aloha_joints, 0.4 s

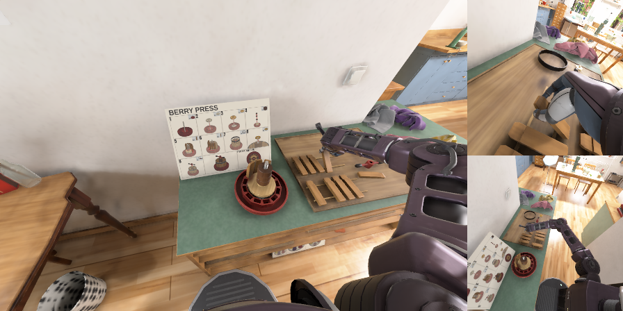R joints 88 64 -118 74 49 -56 131, 540 -523 870, 37 1 -93, 2 -100 0, 14, tips 13 20 104, 13 55 105, 5 37 59, -8 34 52, -18 33 48. Torso joints 660. Base. Camera 129 -18 1380, 67 -13 -74, -19 -98 0
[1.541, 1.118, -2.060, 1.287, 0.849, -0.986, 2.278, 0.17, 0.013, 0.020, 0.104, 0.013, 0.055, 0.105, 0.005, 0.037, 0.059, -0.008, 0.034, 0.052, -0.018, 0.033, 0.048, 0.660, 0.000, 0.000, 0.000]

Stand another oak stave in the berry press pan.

[1.705, 1.364, -1.999, 1.547, 0.836, -0.999, 1.997, 0.00, 0.013, 0.024, 0.104, 0.014, 0.052, 0.104, 0.005, 0.037, 0.060, -0.008, 0.034, 0.053, -0.018, 0.033, 0.049, 0.660, 0.000, 0.000, 0.000]
